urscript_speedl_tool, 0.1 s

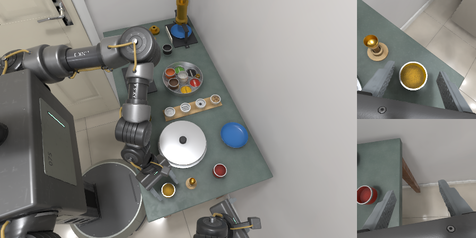R 207 701 28, 58 77 28, 44 0 -90, 70. L -25 766 110, 45 78 -44, -71 0 -71, 70. Base. Camera 1697, 2 89 45, 100 -2 0

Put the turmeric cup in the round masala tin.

speedl(in_tool([0.000, 0.000, 0.000, 0.00, 0.00, 0.00]), a=5) # right
rq_move(92) # right
speedl(in_tool([0.000, 0.000, 0.000, 0.00, 0.00, 0.00]), a=5) # left
rq_move(93) # left
set_base([0.000, 0.000, 0.00])
